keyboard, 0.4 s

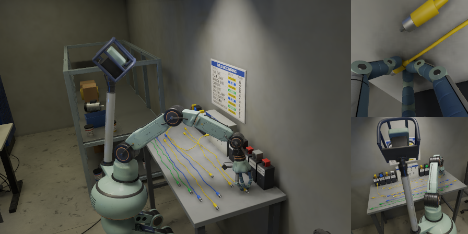R 298 924 1292, 12 97 -22, 76 5 65, 5, tips 0 -22 145, 2 0 145, -7 1 146. Base. Camera 937, -3 37 93, 100 7 0

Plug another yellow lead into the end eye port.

> a2 r40 w5 q1 z25 thumb 0 -5 4 index 5 3 8 middle -5 2 9
